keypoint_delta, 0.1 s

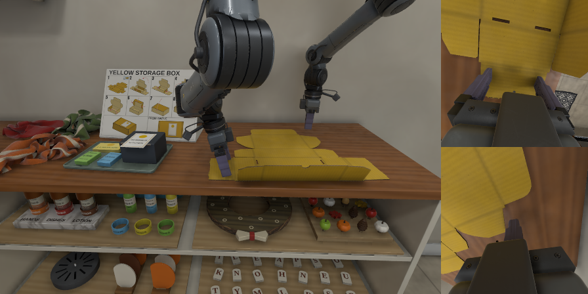R 374 345 970, 0 100 0, 21 -1 98, 0. L 16 366 672, 26 97 -1, -3 0 -100, 93. Base. Camera 383, 0 41 91, 100 1 0

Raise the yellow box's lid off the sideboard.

R497522496500500495502500504 L499514500500500496502500505 B500500500
